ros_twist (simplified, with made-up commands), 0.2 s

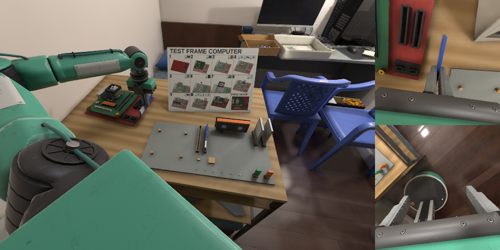R 441 -235 284, 0 0 -100, 0 -100 0, 110. L 442 577 90, 0 0 -100, 44 -90 0, 5. Base. Head 40 47. Camera 115 52 573, 52 44 -73, 64 -77 0

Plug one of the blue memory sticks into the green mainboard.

right_twist: {linear: {x: 0.000, y: 0.000, z: 0.000}, angular: {x: 0.00, y: 0.00, z: 0.00}}
right_gripper: {position: 0.110}
left_twist: {linear: {x: -0.036, y: 0.266, z: 0.000}, angular: {x: 0.01, y: -0.02, z: -0.13}}
left_gripper: {position: 0.000}
cmd_vel: {linear: {x: 0.000, y: 0.000}, angular: {z: 0.00}}
head: {pan: 0.00, tilt: 0.00}
